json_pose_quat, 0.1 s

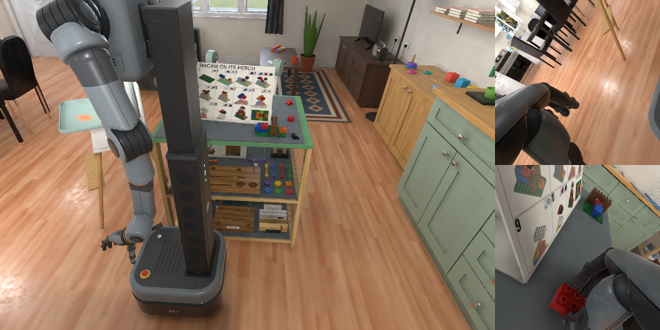R -14 -407 845, 1 0 -100, -98 22 -1, 25, tips 17 24 123, 25 66 124, 6 66 124, -13 40 62. L 112 260 616, 20 14 -97, -85 52 -9, 96, tips 17 13 122, 29 -106 123, 6 -107 125, -18 -107 121. Base. Camera -375 911 1520, 3 -81 -59, -100 -5 2
{"right": {"position": [-0.014, -0.407, 0.845], "rotation": [0.005, -0.626, 0.780, -0.003], "gripper": 0.025, "thumb": [0.017, 0.024, 0.123], "index": [0.025, 0.066, 0.124], "middle": [0.006, 0.066, 0.124], "ring": [-0.013, 0.040, 0.062]}, "left": {"position": [0.112, 0.260, 0.616], "rotation": [0.121, -0.489, 0.864, 0.014], "gripper": 0.096, "thumb": [0.017, 0.013, 0.122], "index": [0.029, -0.106, 0.123], "middle": [0.006, -0.107, 0.125], "ring": [-0.018, -0.107, 0.121]}, "base": [0.000, 0.000, 0.000]}

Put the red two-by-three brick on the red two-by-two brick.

{"right": {"position": [-0.025, -0.420, 0.886], "rotation": [0.005, -0.609, 0.793, 0.001], "gripper": 0.010, "thumb": [0.020, 0.054, 0.113], "index": [0.024, 0.049, 0.119], "middle": [0.006, 0.050, 0.118], "ring": [-0.013, 0.040, 0.059]}, "left": {"position": [0.111, 0.261, 0.616]}}
